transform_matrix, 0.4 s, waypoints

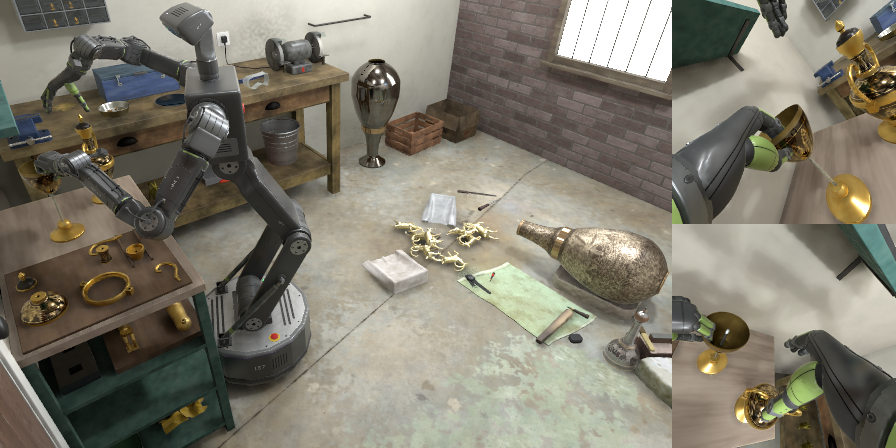R 501 -109 1207, 6 -1 -100, 100 -2 6, 96, tips 15 -12 123, 21 106 124, 4 106 125, -13 107 122, -28 104 102. L 556 54 1048, 41 -37 -83, -56 62 -55, 0, tips 15 -41 124, 23 -57 124, 7 -54 125, -10 -43 56, -22 -42 51. Base. Camera -20 1547 1785, -19 -79 -58, -97 24 0
right matrix: 0.017 0.998 0.058 0.501 1.000 -0.016 -0.005 -0.109 -0.005 0.058 -0.998 1.207; gripper: 0.096; thumb: 0.015 -0.012 0.123; index: 0.021 0.106 0.124; middle: 0.004 0.106 0.125; ring: -0.013 0.107 0.122; little: -0.028 0.104 0.102
left matrix: -0.719 -0.565 0.406 0.556 -0.694 0.616 -0.373 0.054 -0.039 -0.550 -0.834 1.048; gripper: 0.000; thumb: 0.015 -0.041 0.124; index: 0.023 -0.057 0.124; middle: 0.007 -0.054 0.125; ring: -0.010 -0.043 0.056; little: -0.022 -0.042 0.051
base: 0.000 0.000 0.000

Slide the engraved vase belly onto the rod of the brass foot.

right matrix: 0.017 0.998 0.058 0.501 1.000 -0.017 -0.005 -0.109 -0.005 0.058 -0.998 1.207
left matrix: -0.718 -0.563 0.409 0.556 -0.695 0.614 -0.375 0.054 -0.040 -0.553 -0.832 0.979; thumb: 0.017 -0.067 0.111; index: 0.022 -0.047 0.120; middle: 0.006 -0.040 0.117; ring: -0.010 -0.042 0.056; little: -0.021 -0.041 0.052
